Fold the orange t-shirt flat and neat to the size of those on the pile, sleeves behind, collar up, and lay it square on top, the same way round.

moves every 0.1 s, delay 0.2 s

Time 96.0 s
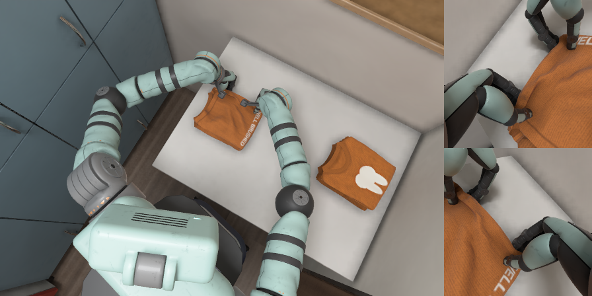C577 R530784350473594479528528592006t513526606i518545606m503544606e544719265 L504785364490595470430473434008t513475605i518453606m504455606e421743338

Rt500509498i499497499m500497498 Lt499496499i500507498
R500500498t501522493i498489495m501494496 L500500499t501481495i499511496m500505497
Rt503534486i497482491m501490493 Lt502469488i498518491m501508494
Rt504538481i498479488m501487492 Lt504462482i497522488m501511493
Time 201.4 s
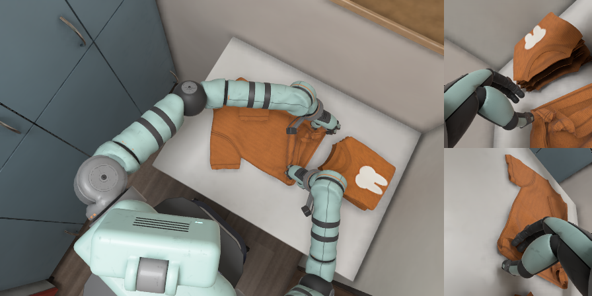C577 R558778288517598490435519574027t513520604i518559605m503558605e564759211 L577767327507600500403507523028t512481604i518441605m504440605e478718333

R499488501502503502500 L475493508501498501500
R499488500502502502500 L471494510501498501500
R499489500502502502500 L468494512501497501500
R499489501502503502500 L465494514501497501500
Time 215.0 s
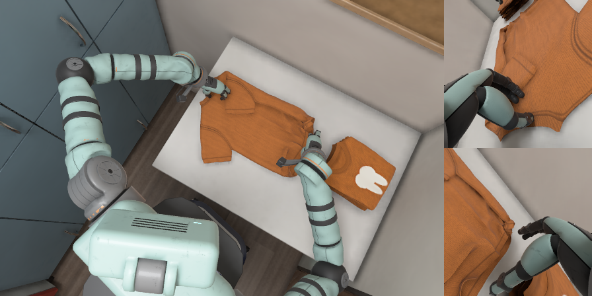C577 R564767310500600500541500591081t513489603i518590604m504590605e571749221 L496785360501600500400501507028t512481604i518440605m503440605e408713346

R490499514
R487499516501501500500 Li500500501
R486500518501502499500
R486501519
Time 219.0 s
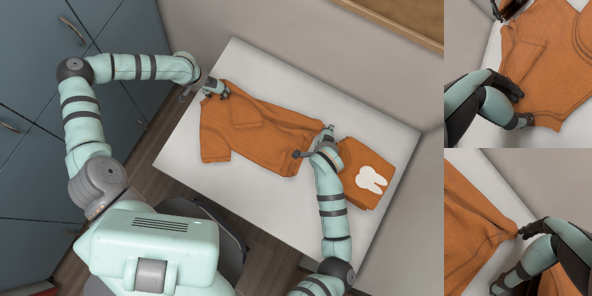C577 R578777318502600503543496590081t513489603i518590604m503589605e574745222 L496785360501600500400501507028t512481604i518440605m503440605e408713346

R492484492
R488485487499499501500
R484487483499499501500
R481489481499499501500
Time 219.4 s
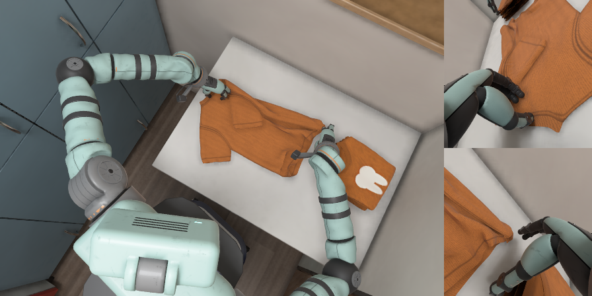C577 R574770315501600502542498591081t513489603i518590604m504589605e576743221 L496785360501600500400501507028t512481604i518440605m503440605e408713346

R480492480499499501500 Lm500500501
R480494480
R482496483499499500500
R486499486
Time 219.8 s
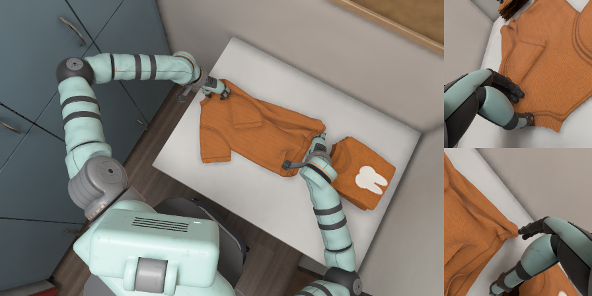C577 R566767306501600501541498591081t513489603i518590604m504589605e577745216 L496785360501600500400501507028t512481604i518440605m503440605e408713346

R492499492
R497499497499500501500
Lm501500500
hold
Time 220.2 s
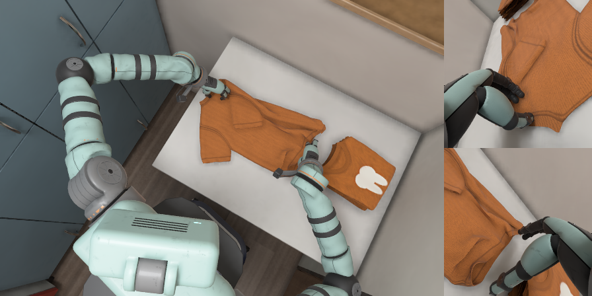C577 R562767303500600500541500591081t513489603i518590604m504589605e577746215 L496785360501600500400501507028t512481604i518440605m503440605e408713346

R501498500
R502498502500499500500
R505496508500496499500e497501506
R510494517500492499500e493503512 Lm499499500
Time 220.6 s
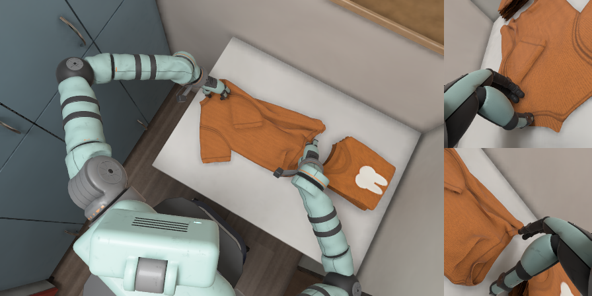C577 R562767303500600500540500592081t513489603i518590604m504589605e577746215 L496785360501600500400501507028t512481604i518440605m504441605e408713346

R515494524501488499500e489504516
R518495529502484498500e486504520
R520496532504482498500e484504523
R520499532505481498500e482504524 Lm500500501
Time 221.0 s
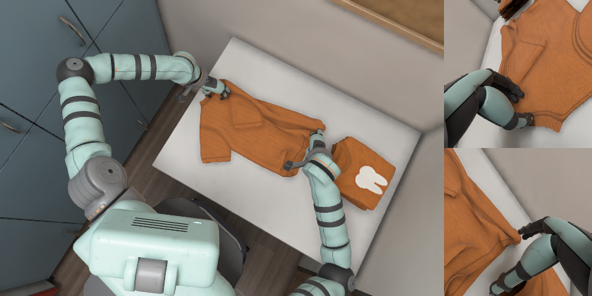C577 R569765314502600501523499597081t513489603i518590604m504589605e573747222 L496785360501600500400501507028t512481604i518440605m503440605e408713346

R519504530507481498500e481503524
R515509527508482498500e480502522
R510512523508485498500e481502519
R505513518507488498500e484501516
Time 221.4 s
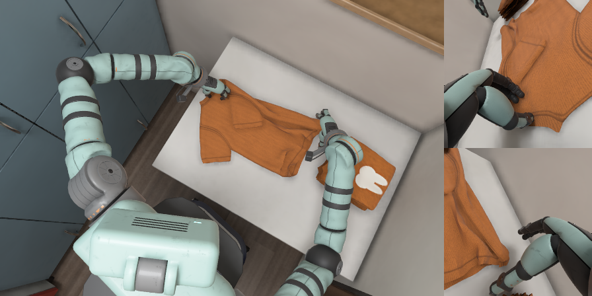C577 R577767328502599510494490599081t513489603i518590604m504589605e565748232 L496785360501600500400501507028t512481604i518440605m503440605e408713346

R501511512505491498500e488500512
R500507507504494498500e492500507
hold
hold
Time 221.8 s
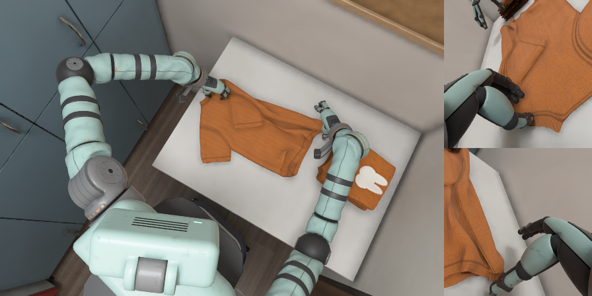C577 R578772334502598518480483596081t513489603i518590604m504589605e559748238 L496785360501600500400501507028t512481604i518440605m503440605e408713346

hold
L500495499t500499500i500501500m500501500
L499491499
L500488498
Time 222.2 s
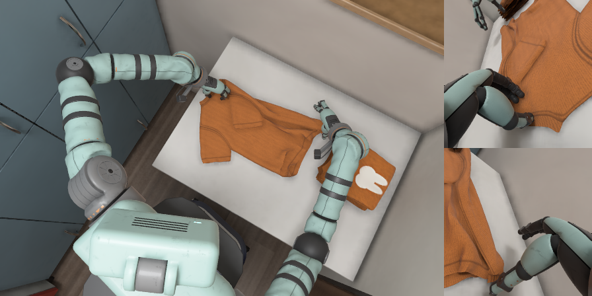C577 R578772334503598519479482596081t513489603i518590604m504589605e559748238 L496784360500600500400500507028t512481604i518440605m503440606e407713346

L501485497
L502485497500497500500
L502487496500494500500
L504488494500491500500
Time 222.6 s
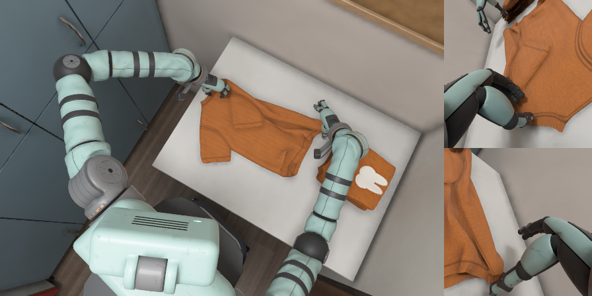C577 R578772334503598519479482596081t513489603i518590604m504589605e559748238 L496779360500600500400500505027t512480604i518441605m503441605e407710346

L506488493500488500500
L508489491500486500500
L510489489500485500500
L512490486500485500500
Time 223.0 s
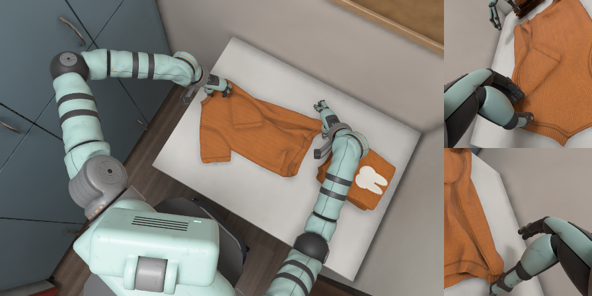C577 R578772334503598519479482596081t513489603i518590604m504589605e559748238 L499774357500600500401500488026t512480604i518441605m503441605e407707346

L513491485500484500500
L513492485500484500500
L514493485500484500500
L514495486500484499500
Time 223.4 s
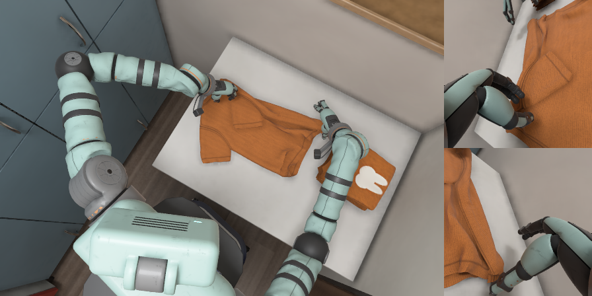C577 R578772334503598519479482596081t513489603i518590604m504589605e559748238 L504771352499600500406499465026t512480604i518441605m503441605e410709347

L512497487500485499500
L510499488500485500500
L510500490500485500500
L509502491500486500500
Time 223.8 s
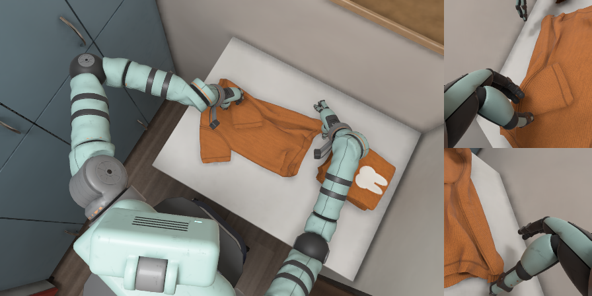C577 R578772334503598519479482596081t513489603i518590604m504589605e559748238 L510770346500600500417500444026t512480604i518441605m503441605e418714348

L508503491500487500500
L507503492501488500500
L506504493501489500500e517507500
L505504494500491500500
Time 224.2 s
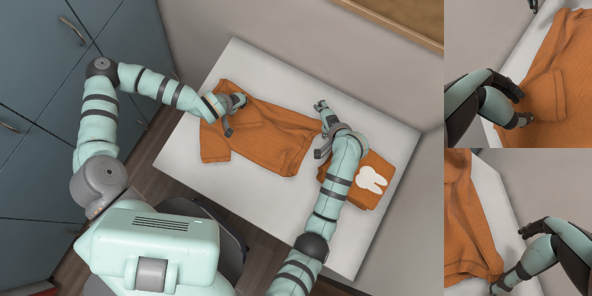C577 R578772334503598519479482596081t513489603i518590604m504589605e559748238 L513772343500600500431500428026t512480604i518441605m503441605e425719348

L504503495500493500500
L502501496
hold
L500498499
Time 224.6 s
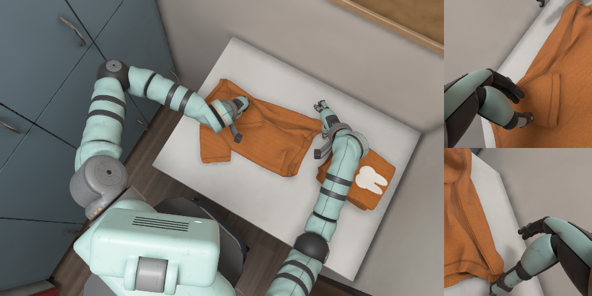C577 R578772334503598519479482596081t513489603i518590604m504589605e559748238 L515774341500600500439500421026t512480604i518441605m503441605e430721348

hold
Rt500508501i500497501m500497500
R500499499499500500500t500513501i500492501m500492500 L500500498
R500500499t500516501i500489501m500488500e505496501 L500501498
R499501499499500500500t500513500i500487500m500488500e507495500 L500501498
R500501499499500501500t500513500i500489500m500488500e506494501 L501501498
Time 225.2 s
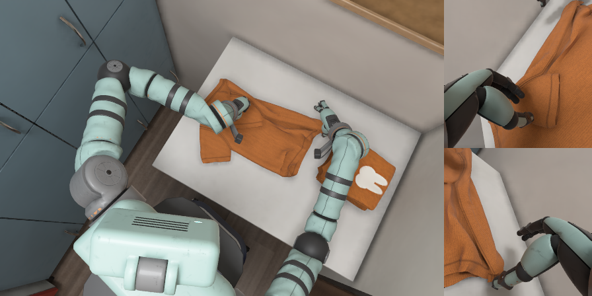C577 R578773334503598517479483596069t513501604i518581605m504582605e560748238 L515775341500600500438500421026t512480604i518441605m503441605e430722348

R500501499498500501500t500513500i500488500m500488500e505493502 L501501498
R500501499498500501500t500514500i500488500m500488500e505493502 L501502497
R501501499498500501500t500511500i500488500m500488500e505493502 L501503497
R501503499498500501500t500503500i500489500m500488500e504493503 L500503498
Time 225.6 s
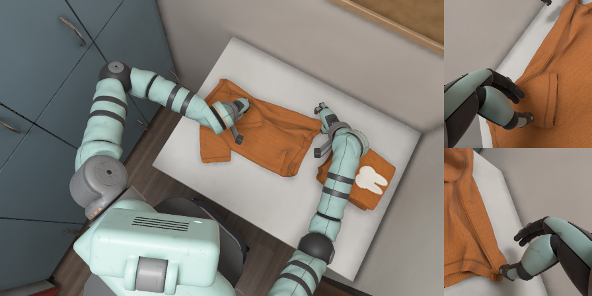C577 R578774334501599515480486597039t513516604i518567605m504567605e562746238 L516776341500600500438500421026t512480604i518441605m503441605e431723347

R500503499497500501500t500502500i500495500m500495500e502494504 L500503498
R500503499t500499500i500499500m499500500 L500503498
R500504499498500500500t500508498i500495499m500498499 L500503499
R499504499t500501500i500498500m500497500 L500503499
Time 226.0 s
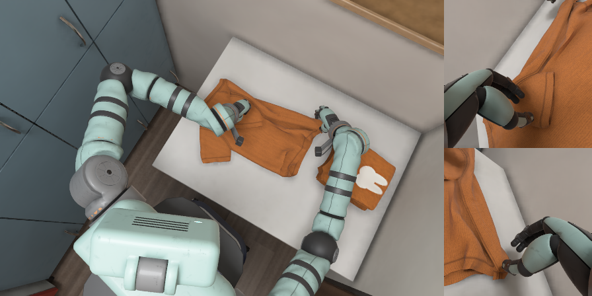C577 R579776334500599511480489597025t513521605i518558605m504558605e564744238 L516778340500600500438500421026t512480604i518441605m503441605e431724347

R499504498t500505499i500496499m500498499 L500504499
R500504498t501513496i499491497m500495498 L500504499
R500504499t500501500i500498500m500499500 L500503499
R499504499t500505499i500496499m500497500 L500503499
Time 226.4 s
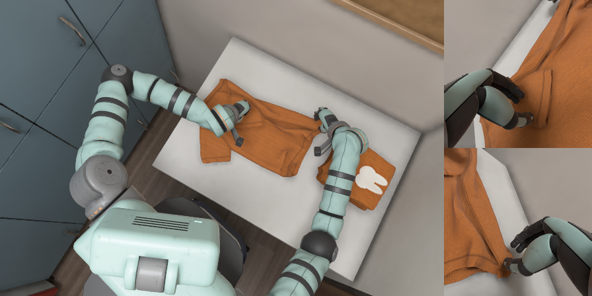C577 R579779334500600510480490597015t513527603i518553604m504555604e563744239 L516780340500600500438500421026t512480604i518441605m503441605e431726347

R499504498t499492503i500506502m500502502 L499503499
R500503498t499494502 L499502499
R500502499 L500502499
R499502499m500501500 L500502498
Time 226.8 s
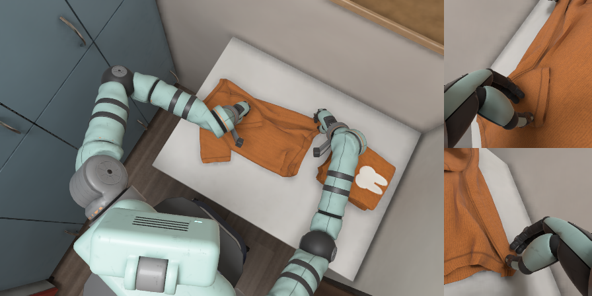C577 R579781334500600510480490597016t513526604i517554605m504555605e563744239 L516782340500600500438500421026t512480604i518441605m503441605e431727346

R499502499t500499500 L499501499
R500501499 L499500499
hold
L500499499
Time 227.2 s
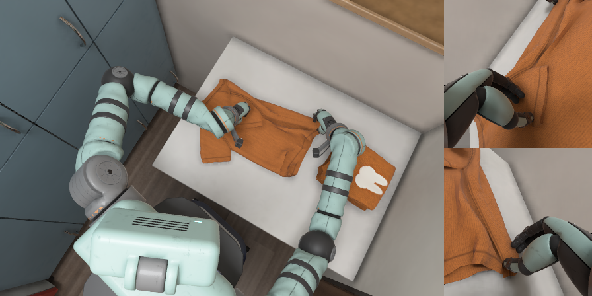C577 R579783335500600510480490597020t512523605i517556605m504556605e562745239 L516783340500600500438500421026t512480604i518441605m503441605e431727346

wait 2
R499499498
R499501498 L500501499
R500502498 L500503499
L500503499
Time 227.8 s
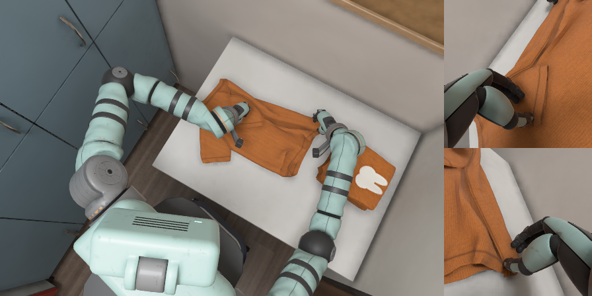C577 R579783334500600510480490597020t512523605i517556605m504556605e562745239 L516784340500600500438500421026t512480604i518441605m503441605e431728346

L500503499
hold
R500500500 L499501499
hold
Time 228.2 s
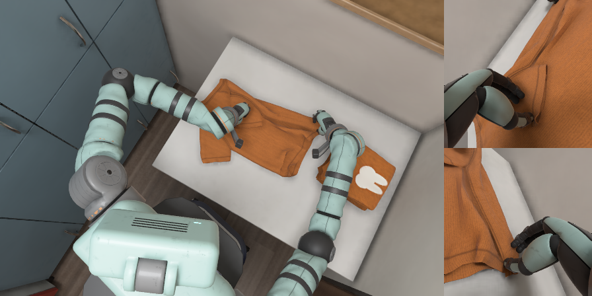C577 R579783334500600510480490597020t512523605i517556605m504556605e562745239 L516785340500600500438500421026t512480604i518442605m503442605e431728346

Rt501499500 Lt501500500
R499500499 Lm500499500
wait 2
Rt500502500i500497500m500497500 Lt500498500i500502500m500502500
R500501499t500504500i500494500m500495500 Lt500496500i500505500m500504500
Rt500504500m500495500
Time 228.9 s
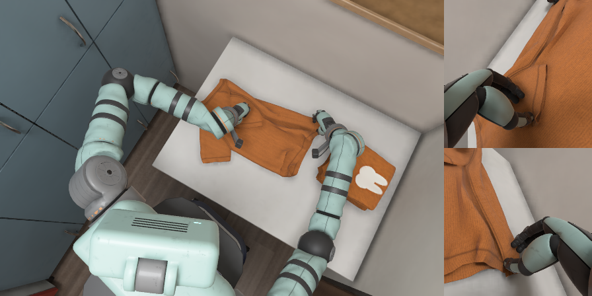C577 R579784334500600510480490597019t513524604i517555606m504555605e562745239 L516785340500600500438500421026t513480604i518442605m503442605e431728346

Rt500504500i500494500m500494500 Lt500496500i500505500m500504500
Rt500504500i500494500m500494500 L500502499t500496500i500505500m500504500
R500501500t500504500i500494499m500494499 Lt500496500i500505500m500504500
Rt500504500i500493499m500494499 L501501500t500496500i500506500m500504500
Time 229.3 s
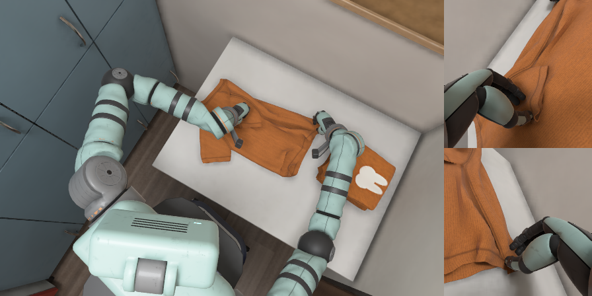C577 R579784334500600510480490597009t512528604i517549606m503549606e562745239 L516785340500600500438500421018t512477604i518447606m504446605e431728346

Rt500504500i500494499m500494500 L501502501t500495500i500506500m500504501
Rt500505500i500495499m500495500 L501502502t500495500i500507500m500504501
R499502499t500505500i500495499m500495500 Lt500494499i500507499m500505500
Rt500506500i500496499m500495499 L501502501t500493500i500508499m500506500
